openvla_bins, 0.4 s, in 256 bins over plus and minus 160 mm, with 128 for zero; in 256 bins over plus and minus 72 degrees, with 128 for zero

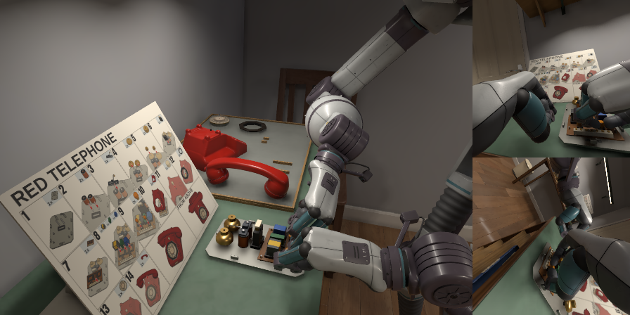R 114 171 733, -58 75 33, -13 31 -94, 1, tips 24 42 133, 27 71 136, 9 56 81. L 88 191 625, -59 43 69, 80 44 40, 0, tips 29 -54 100, 26 -59 153, 8 -54 93. Base. Camera 503, 1 -90 -44

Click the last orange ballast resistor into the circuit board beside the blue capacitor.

128 128 128 128 128 128 14 128 125 128 127 132 128 128 127 129 128 128 128 128 128 128 0 128 128 128 128 128 128 128 128 128 128 128 128
